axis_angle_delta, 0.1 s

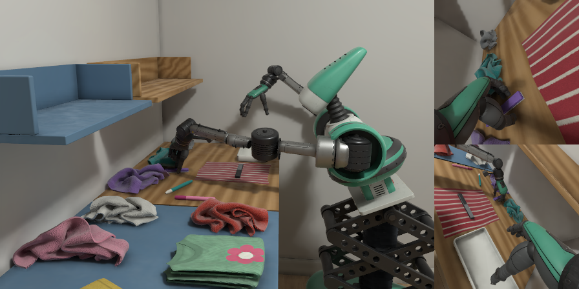R 477 -360 205, -1 1 -100, 87 50 0, 96, tips 15 -12 123, 21 106 124, 4 106 125, -13 107 122, -28 104 102. L 776 -54 17, 24 6 -97, -25 97 0, 42, tips 15 -18 124, 23 -75 125, 6 -76 125, -10 -40 66, -21 -39 60. Base. Camera 372 1543 511, 15 -96 -23, -99 -15 0

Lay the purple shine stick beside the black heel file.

right position: 0.1 0.0 -0.1; rotation: 0.10 0.99 0.13 0.1
left position: 0.0 0.0 -0.3; rotation: 0.75 0.63 -0.19 0.3; gripper: 4.2; thumb: 0.0 0.0 0.0; index: 0.1 -0.1 0.0; middle: 0.0 0.0 0.0; little: 0.0 0.0 0.0
